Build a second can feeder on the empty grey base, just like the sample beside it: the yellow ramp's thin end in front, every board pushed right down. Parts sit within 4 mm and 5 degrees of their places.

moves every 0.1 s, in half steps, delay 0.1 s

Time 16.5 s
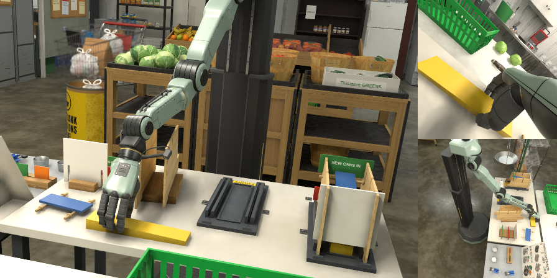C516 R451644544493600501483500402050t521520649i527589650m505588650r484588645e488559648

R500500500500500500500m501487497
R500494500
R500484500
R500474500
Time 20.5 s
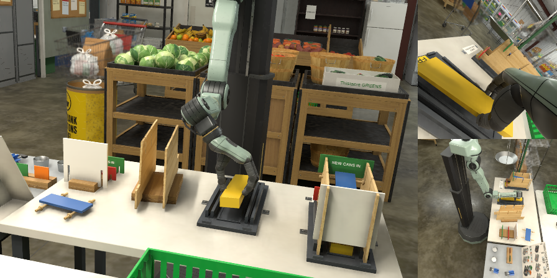C516 R529632585506599487598492481050t519519649i526588650m505588650r484588645e510580677

R501502502
hold
hold
hold
R500504500
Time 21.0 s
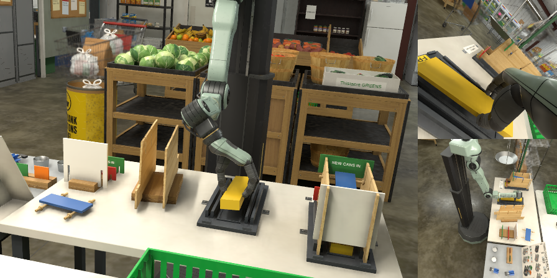C516 R530633585506599488598492481050t519519649i526588650m505588650r484588645e510580677

R500508500500502500500t501539489m501487496
R500508500500504500500
R500508500500504500500
R498510501
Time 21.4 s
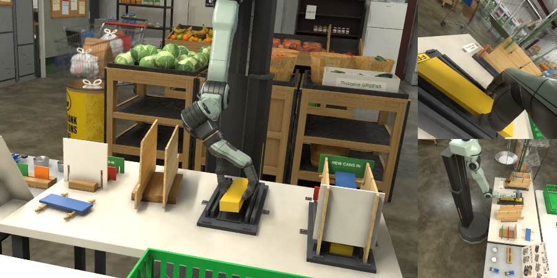C516 R530635585506599487597492479050t519519649i526588650m505588650r484588645e511581678

R498510501
R500510500
R501508502
R500504504500494500500
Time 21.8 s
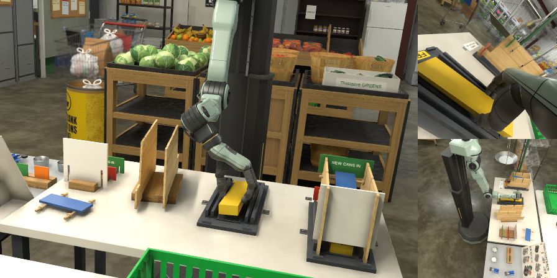C516 R530637585505599487597492479050t519519649i526588650m505588650r484588645e511581678

R502500504501490502500
R505502502504494512500
R507504501504500516500
R505504502503502510500
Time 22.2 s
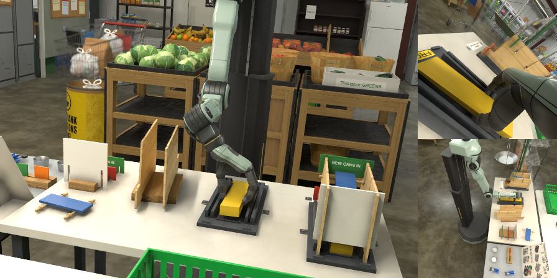C516 R530638585501599489598497483049t520519649i526588650m505588650r484587645e511580677

R501506502504502503500
R500506500504502500500
R500506500504502498500
R500506500504502498500
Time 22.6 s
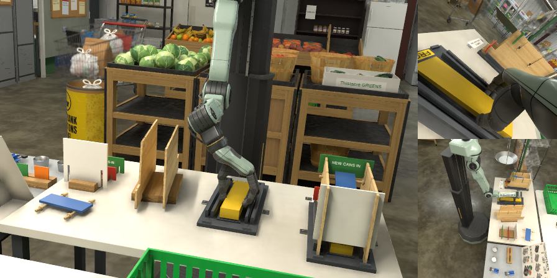C516 R530640586498600492598500481049t519519649i526588650m505588650r484587645e512580676

R500504500
R500504500503500501500
hold
hold
